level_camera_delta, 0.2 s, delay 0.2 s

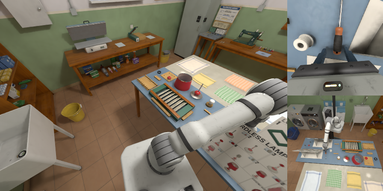R 679 720 262, 4 99 -10, 82 -9 -57, 60. Base. Camera 772, 0 75 66, 100 0 0

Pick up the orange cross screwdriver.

R502533496500500500500 B500500500
